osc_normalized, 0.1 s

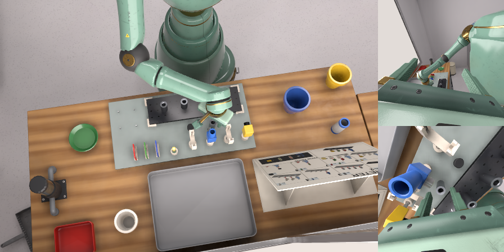R 493 -230 88, -1 0 -100, -92 -39 1, 44. L 381 103 523, -26 -96 -7, -87 26 -42, 110. Base. Camera 794 -536 1367, -25 17 -96, 54 84 1

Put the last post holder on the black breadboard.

[-0.001, 0.000, -0.003, 0.000, 0.000, 0.000, 0.19, 0.000, 0.000, 0.000, 0.000, 0.000, 0.000, -1.00, 0.000, 0.000, 0.000]
